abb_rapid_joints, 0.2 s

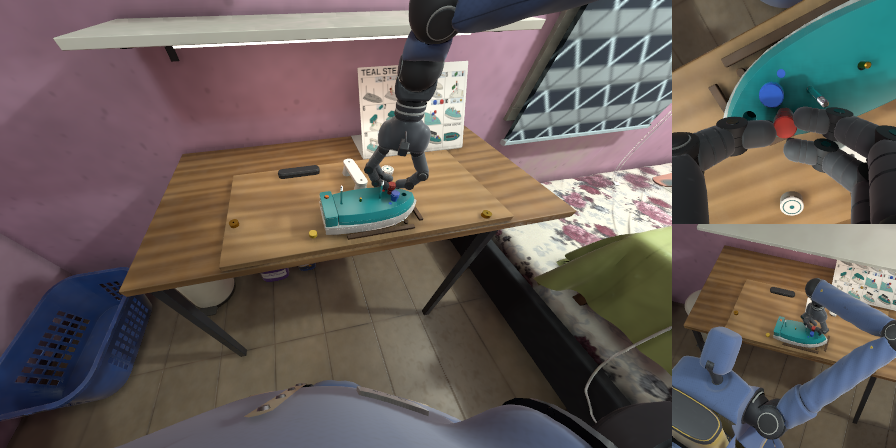R joints 131 33 -119 123 -67 28 101, 613 -126 103, -4 2 -100, 25 97 1, 10, tips 0 -18 158, 15 17 160, -15 11 158. Torso joints 465. Base. Head 3 48. Camera 134 -1 479, 67 3 -74, 5 -100 0
MoveAbsJ [131.4,33.0,-118.6,123.0,-67.2,28.4,101.1], vmax, fine, tool0;
g_MoveTo 9.7;
Set_thumb [0.0,-18.3,158.4];
Set_index [15.2,17.0,160.5];
Set_middle [-15.2,10.8,158.2];
Set_torso [465.1];
Set_base [0.0,0.0,0.0];
Set_head [2.6,47.9];

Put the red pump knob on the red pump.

MoveAbsJ [131.1,33.0,-118.6,123.1,-67.1,28.0,101.2], vmax, fine, tool0;
g_MoveTo 0.0;
Set_thumb [0.0,-14.9,156.3];
Set_index [15.2,9.1,156.5];
Set_middle [-15.2,10.7,158.3];
